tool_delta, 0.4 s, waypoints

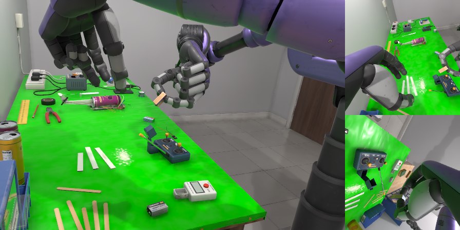R -7 234 819, -67 35 -65, 74 37 -57, 1, tips 29 62 195, 32 98 198, 11 79 110, -17 75 97, -39 73 89. L -143 154 656, 29 93 21, 66 -4 -75, 73, tips 27 -32 217, 41 -131 219, 11 -132 219, -17 -71 115, -37 -68 104. Camera 443, 3 33 94, 99 -10 0

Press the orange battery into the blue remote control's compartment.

R569512492513519550499t502514495i502486493m500500500r500500500l501500500 L500500500500500500499t500500500i500500500m500501500r500500500l501500500
